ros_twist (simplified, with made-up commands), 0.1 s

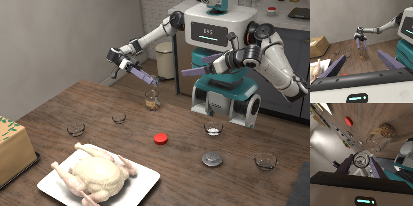R 440 -121 145, -1 94 -33, -80 -21 -57, 65. L 441 122 291, 0 -92 -38, -100 1 -2, 128. Base. Camera 1397 788 892, -61 -58 -55, -64 76 -10

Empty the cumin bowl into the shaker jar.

right_twist: {linear: {x: -0.021, y: 0.022, z: 0.010}, angular: {x: -1.09, y: -0.58, z: 0.35}}
right_gripper: {position: 0.059}
left_twist: {linear: {x: 0.000, y: 0.000, z: 0.000}, angular: {x: 0.00, y: 0.00, z: 0.00}}
left_gripper: {position: 0.128}
cmd_vel: {linear: {x: 0.000, y: 0.000}, angular: {z: 0.00}}
